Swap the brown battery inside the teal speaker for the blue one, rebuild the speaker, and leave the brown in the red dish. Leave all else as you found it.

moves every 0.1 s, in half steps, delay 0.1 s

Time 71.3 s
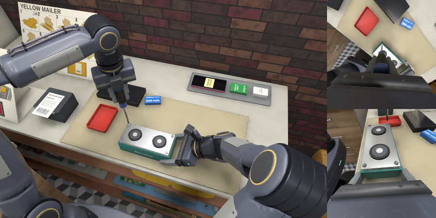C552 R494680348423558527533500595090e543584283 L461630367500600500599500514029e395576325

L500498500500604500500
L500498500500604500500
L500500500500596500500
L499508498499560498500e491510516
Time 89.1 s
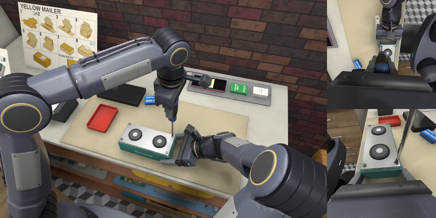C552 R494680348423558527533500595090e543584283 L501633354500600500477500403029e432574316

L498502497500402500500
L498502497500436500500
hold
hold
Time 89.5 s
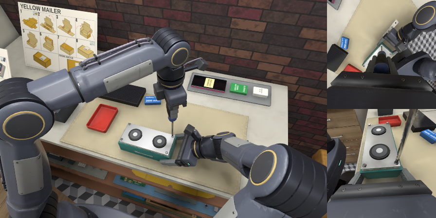C552 R494680348423558527533500595090e543584283 L501633354500600500533500406029e433574313

hold
L499494498
L499488498500506500500
L499488498500546500500
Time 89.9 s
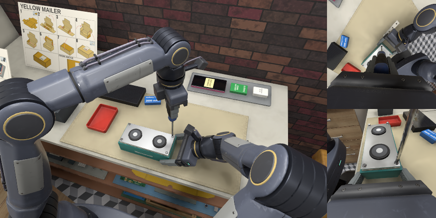C552 R494680348423558527533500594090e543584283 L501632354500600500532500405029e434574313

L497494499500588500500
L498496501500608500500
L499498498500610500500e489508527
L499498498500608500500
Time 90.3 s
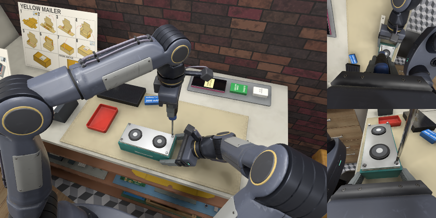C552 R494680348423558527533500594090e543584283 L501631354500600500469500405029e432574316

L499498498500610500500
L501498497500612500500
L499500498500610500500
L499498498500610500500
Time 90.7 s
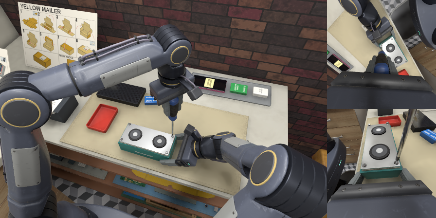C552 R494680348423558527533500594090e543584283 L501631354500600500405500468029e430576322

L498498497500612500500
L498498497500608500500
L498500497500610500500
L499500498500610500500
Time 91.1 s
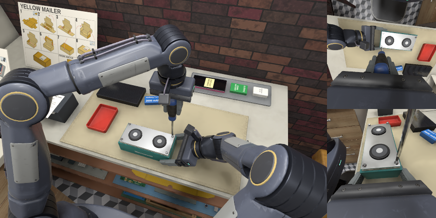C552 R494680348423558527533500594090e543584283 L501631354500600500413500549029e428577325

L497498499500610500500
L496498498500610500500
L498498497500612500500
L498498497500612500500e494514526
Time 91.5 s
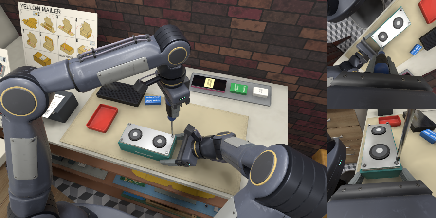C552 R494680348423558527533500594090e543584283 L501631354500600500478500598029e427579329

L496498498500610500500
L497500499500610500500
L497500499500612500500
L497498499500610500500
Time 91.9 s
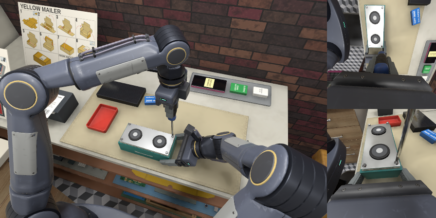C552 R494680348423558527533500594090e543584283 L501631354500600500559500581029e426582334

L496498498500608500500
L497498499502608499500
L497498499502610499500
L497498499500608500500
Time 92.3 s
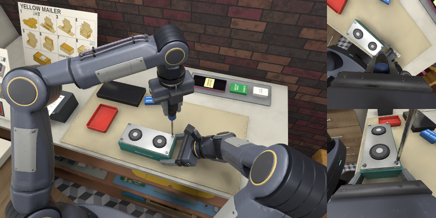C552 R494680348423558527533500594090e543584283 L501631354500600500599500511029e425585338

L497498499500608500500e501520526
L497498499500610500500
L497500499500610500500
L500500500500612500500
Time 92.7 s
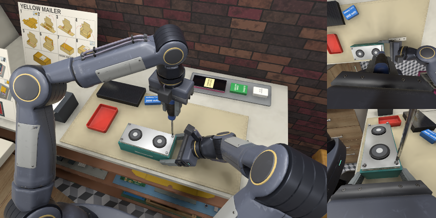C552 R494680348423558527533500594090e543584283 L501631354500600500581500442029e425588342

L500500500500602500500
L499506498500564500500
L498512497500520500500
L498510497
